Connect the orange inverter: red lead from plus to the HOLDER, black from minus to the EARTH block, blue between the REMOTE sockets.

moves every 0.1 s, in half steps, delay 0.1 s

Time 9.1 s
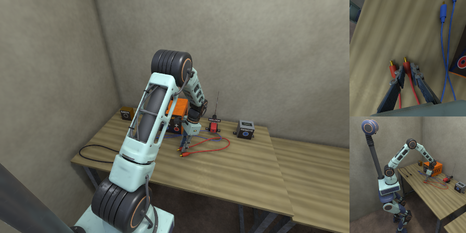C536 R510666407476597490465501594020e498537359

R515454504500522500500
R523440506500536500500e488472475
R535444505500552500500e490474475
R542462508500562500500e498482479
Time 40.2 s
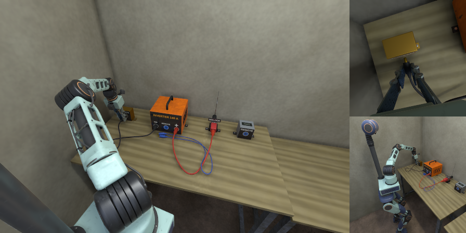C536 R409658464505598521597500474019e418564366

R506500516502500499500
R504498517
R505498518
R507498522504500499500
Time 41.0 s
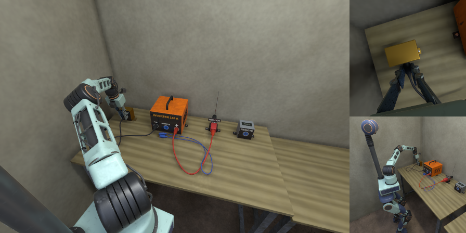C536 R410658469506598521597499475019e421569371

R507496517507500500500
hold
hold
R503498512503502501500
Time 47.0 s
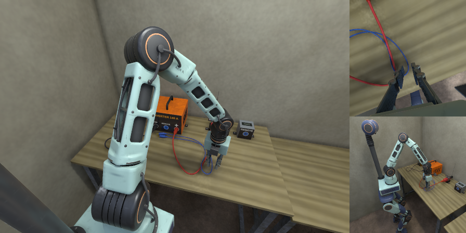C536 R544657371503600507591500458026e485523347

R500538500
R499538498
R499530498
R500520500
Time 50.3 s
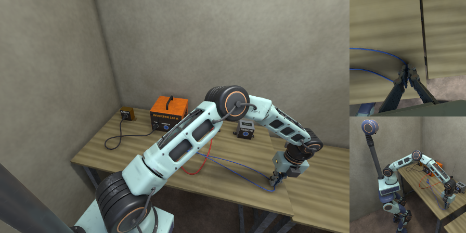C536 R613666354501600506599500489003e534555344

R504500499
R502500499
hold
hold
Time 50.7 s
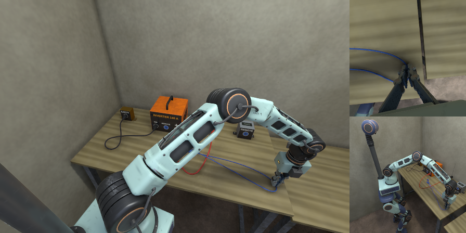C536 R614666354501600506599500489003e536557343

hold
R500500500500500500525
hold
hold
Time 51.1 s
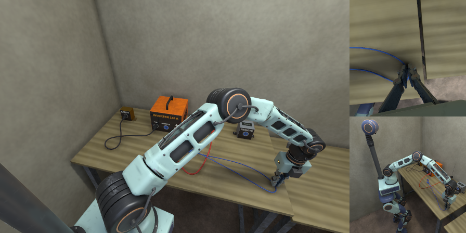C536 R614666354501600506599500489009e536557343

hold
hold
hold
R500498500
R500488500
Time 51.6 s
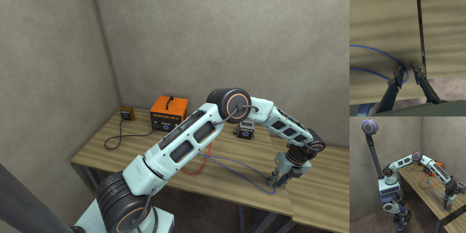C536 R614666354501600506599500489028e536557343

R498472501500498500500
R490454507500492500500
R485448510500486500500
R490468507
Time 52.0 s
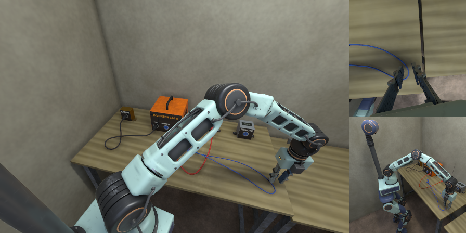C536 R613658354501600507600500493028e534553343

R498490504
hold
R500500500
hold
hold
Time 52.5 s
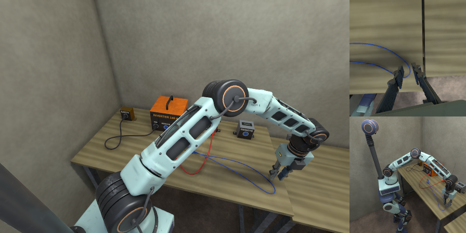C536 R612656355501600506600500495028e532551342

R487498509500496500500
R466496521503490501500
R440494536504482499500e460464512
R419494545504476499500e448456516
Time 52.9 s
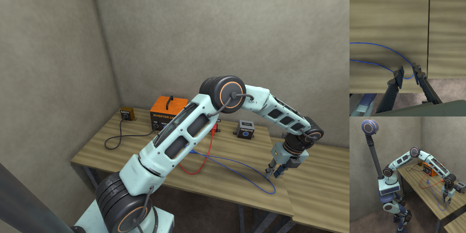C536 R607655358500600508600500501028e530548343

R406492554504474502500
R403490556504472502500
R404492555506472501500
R404492555507474503500
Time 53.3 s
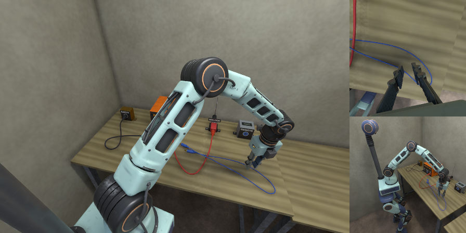C536 R586654370498599511598499521028e518538345

R404492557505474504500
R405492556505472504500e455474504
R403492556505472504500
R404492555505472504500
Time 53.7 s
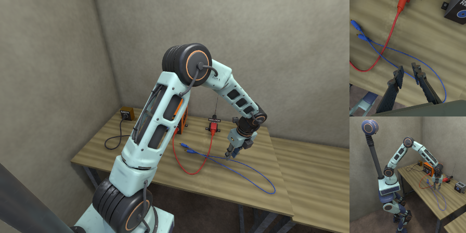C536 R565652382494599515591499541028e507530345

R407490555505472504500
R406492554503474505500
R406494554503474505500
R405496556505474504500
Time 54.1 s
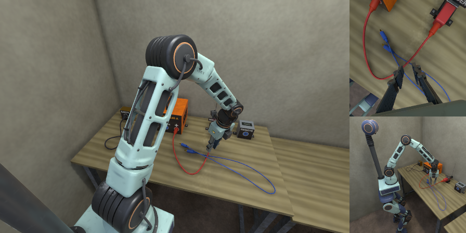C536 R544650394488598516581500559028e498526344

R405500556505474504500e469496511
R409506551503476505500
R417512546503480505500
R427518542503482505500
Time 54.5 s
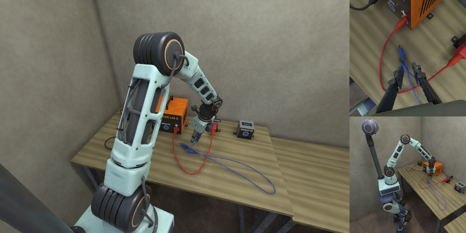C536 R523651406483597516568500573028e492524346

R446520531502488503500
R469518518501494502500
R486512507
R495504503
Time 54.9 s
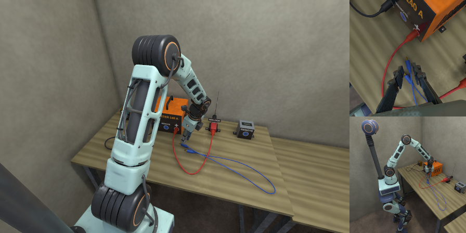C536 R513655411480597515562500578028e490526350

hold
hold
R502502499499500498500
R503514498494498492500
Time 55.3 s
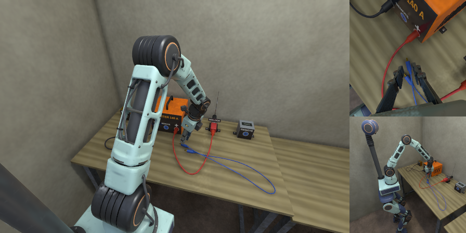C536 R513655412480597516562500578028e490526350

R505528497490498485500
R503542498492498488500
R503546498496500493500
R502536499
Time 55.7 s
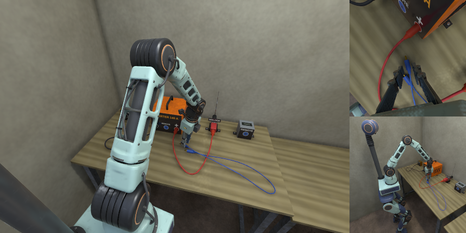C536 R514662411487599510561500579028e487529354

R498518501
hold
R502502499
R502500499500500500471
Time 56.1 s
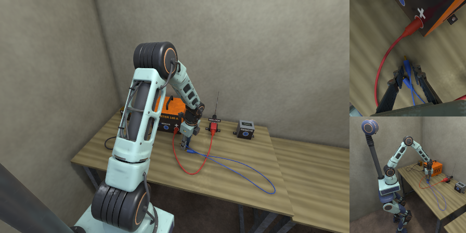C536 R514666411488599510562500579028e488531357

R500500500
hold
hold
hold
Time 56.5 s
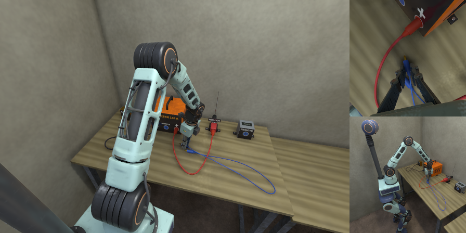C536 R514666411488599510562500579016e488532357

hold
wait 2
R503482501
R507464500500504500500
R516452494500528500500e479478480
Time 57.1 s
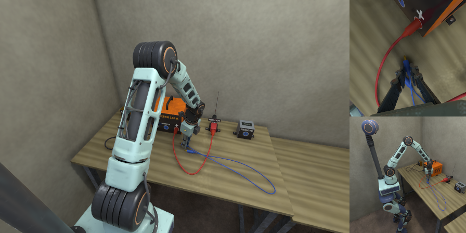C536 R514663411488599510562499579016e488531356

R525452490501552502500e474476476
R537460483501564502500
R550468474501568502500
R561478466503568501500
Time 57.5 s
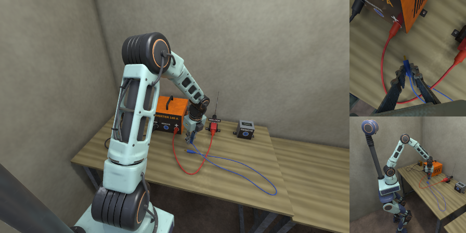C536 R521654408492599515587500549016e484526351

R569486463503568501500
R583490459504568499500
R595494458504564499500
R600498466504554499500
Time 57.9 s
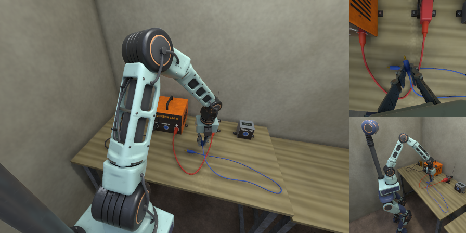C536 R537651400500598520600500499016e485523347

R606500479503546498500e531522520
R609502497503534498500e539530529
R609506509505522497500e549538530
R612510519505512497500
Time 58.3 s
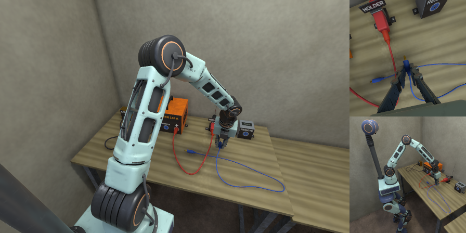C536 R561651397507597521595500468016e493528351

R607510530505504497500
R604512536505496497500
R599514540507492496500
R587520543508488497500
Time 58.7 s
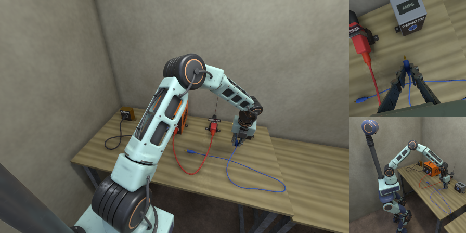C536 R584653403508597524594500467016e507540357

R570522540506488498500
R546518532503490498500
R524512522503494498500
hold
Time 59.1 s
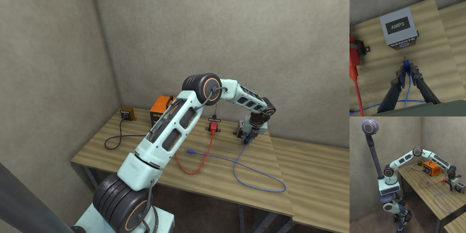C536 R597657411507596527597500474016e520553359

R501500504502498499500
R498500501
hold
hold
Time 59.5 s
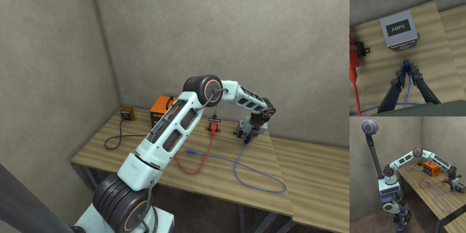C536 R598658411508596528597500475016e521554359

hold
R509500511500502500500
R518502519502502499500
R517504522
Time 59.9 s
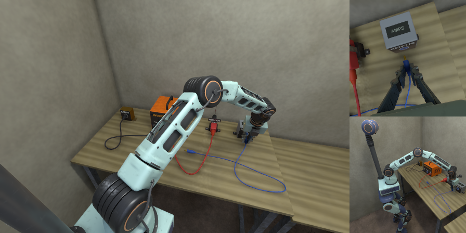C536 R599658413508596529597500474016e521555359

R509500520
R505498518
R504498517502500499500
R503500515503500501500
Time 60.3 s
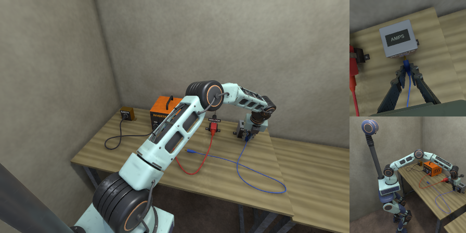C536 R601658418508595529597500474016e523560360

R504500517503500501500
R503498519
R504498524503500498500
R504496524
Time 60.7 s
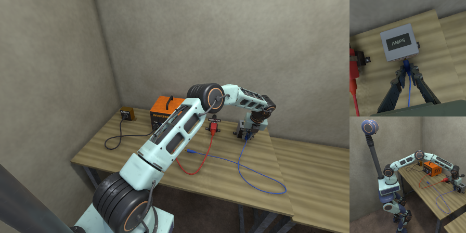C536 R602658420508595529597500474016e524562361

R506496530506500498500
hold
hold
R502498513503500498500
R502498506502500499500e492500506
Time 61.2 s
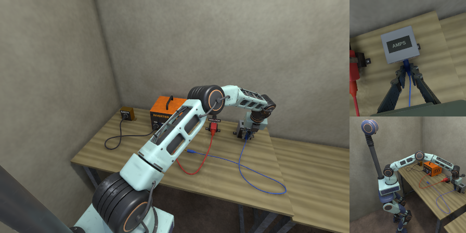C536 R602658421508595530597500474016e524563361

R501498502e493500507
R498498497499500498500e497494502
hold
R498500497
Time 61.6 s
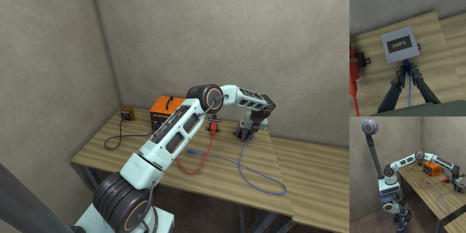C536 R602658421508595529597500474016e523563362

hold
hold
R499500498499500503513
R500500500
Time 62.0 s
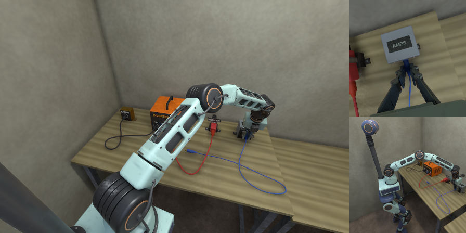C536 R602658421509595529597499474016e523563362

R500498500500500500500
R500496500
R499486498
R498474494
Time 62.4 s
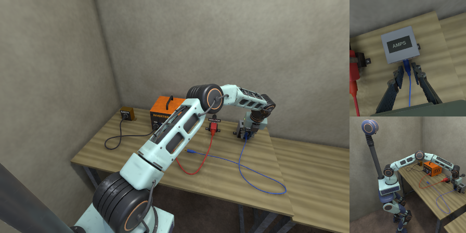C536 R602658421508595529597500474029e523563361

R497456485
R495446479
R496462486
hold
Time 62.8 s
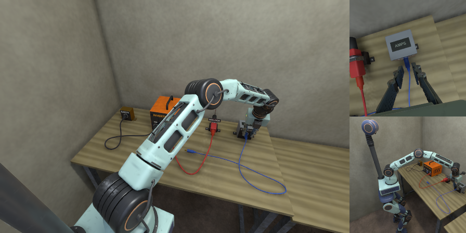C536 R602649418508595529597500474029e521556359

hold
hold
R483500497500490500500
R464500493498478501500
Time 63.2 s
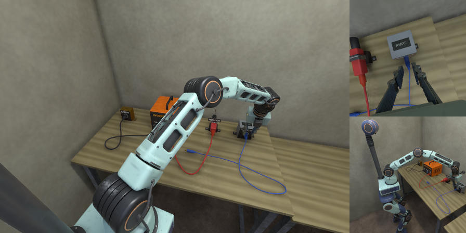C536 R601647418508595529597500474029e521556359

R433500487498462501500
R407500483497446499500
R396498481497438499500e462450487
R390500480496436501500
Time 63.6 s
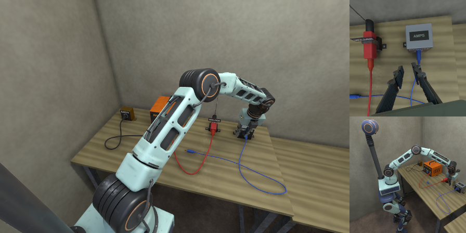C536 R588648415500596529600499501029e516547356

R387502479496436501500
R389500478496436501500
R392500479496434501500
R390502480496434501500
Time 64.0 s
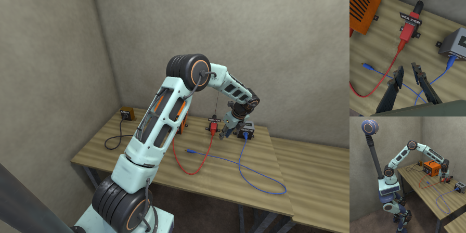C536 R563648410488596524588499548029e508537352

R390506480497436499500
R395508479497440499500
R403512481497446499500e464480497
R411516483497452499500
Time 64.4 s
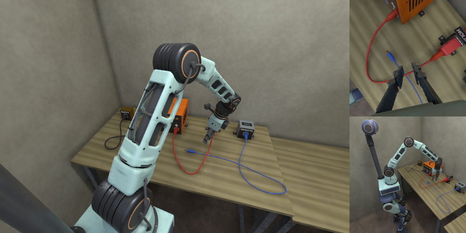C536 R540649405480597514555499583029e501530349

R431520486497464499500
R450520490497476499500
R469516494500486500500
R482510498500492500500
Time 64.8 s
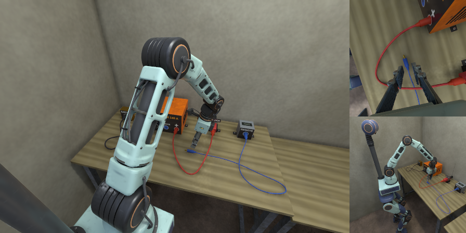C536 R524653402479597507529500596029e495527349

R494504499
hold
hold
hold
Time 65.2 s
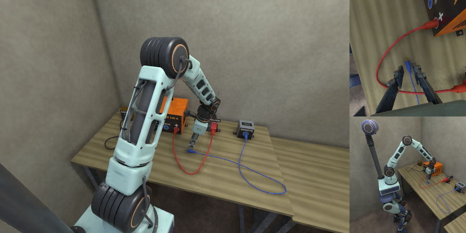C536 R521654402479597506526500597029e494527349

R500520500501500504500
R502538499501500509500
R502548499502502506500
R500546500
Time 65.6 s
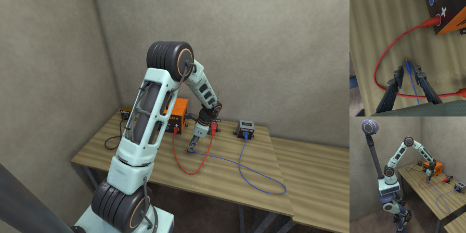C536 R522660402475597506526500597029e498530351

R500534500
R500518500
hold
R500500500
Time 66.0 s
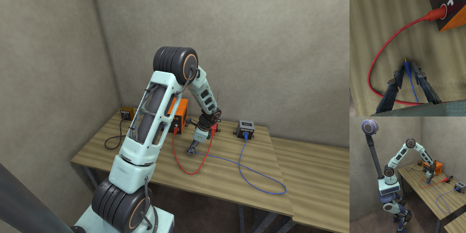C536 R522666402475597507527500596029e501533354

hold
R500500500500500500471
hold
R500500500
hold
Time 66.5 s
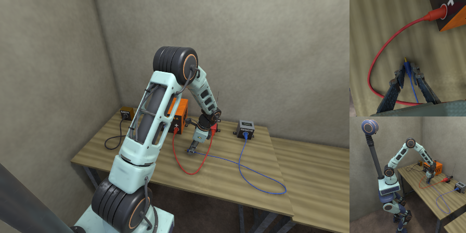C536 R522666402475597507527500596017e501533353

hold
hold
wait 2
R498490501500502500500
R495474503500506500500
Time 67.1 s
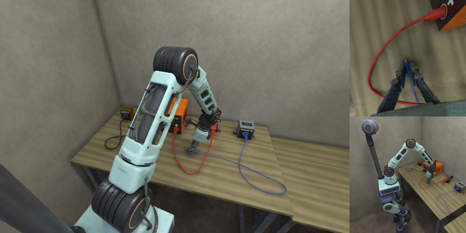C536 R522666402475597507527500596016e501533354

R486452507500514500500
R476436514500524500500
R457440522498542501500
R438456530498558501500
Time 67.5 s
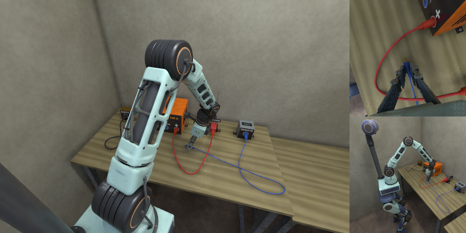C536 R519657404476597510537500593016e496527349

R429474534500566500500e432470481
R427484532500568500500
R427492532500568500500
R430496532500568500500
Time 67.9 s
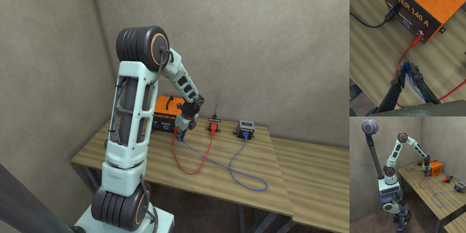C536 R504650410483596520576500565016e481521344

R431500534500568500500
R432504538500568500500
R439514541500566500500
R445522544502562499500
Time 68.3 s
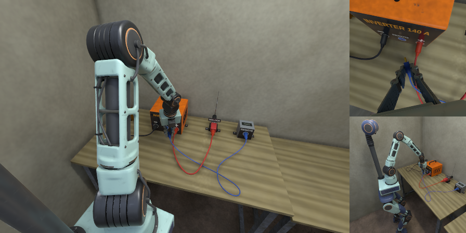C536 R486650419496597526599500513016e463521346

R459528542502552499500
R476530536503538501500
R487526523501524502500
R496516512501512502500
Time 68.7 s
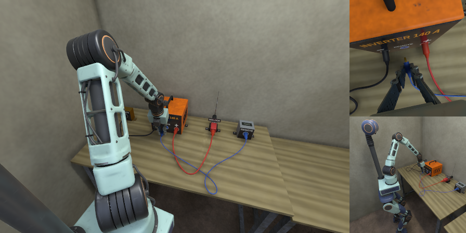C536 R479655427505596526598500480016e452526351

R499506506500504500500
R500502500500502500500
R500500500
hold
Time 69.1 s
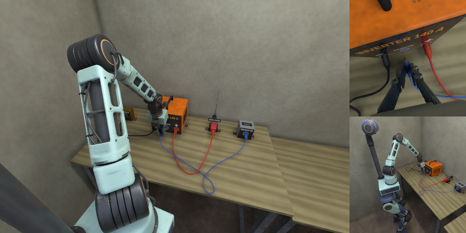C536 R478658428507596526597500474016e450528354

R501500502
R508500509
R514500517e496512512
R513502520e496514515
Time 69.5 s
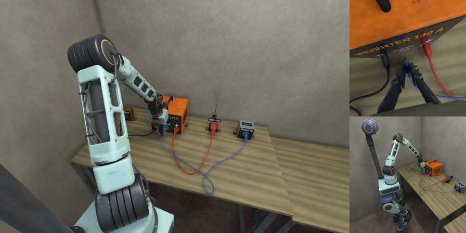C536 R479657429507596526597500474016e451528354

R507500522e499510513
R504498517502502499500e501506509
R503500512e500506507
R504500514502500499500
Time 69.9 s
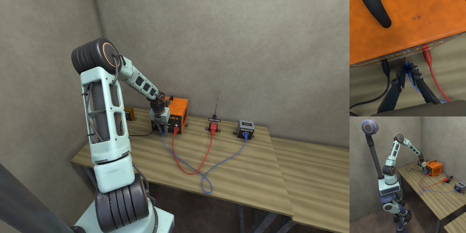C536 R481658433507596526597500474016e450531357

R507498517
R506498520503500501500
R507498522504500499500
R507498524
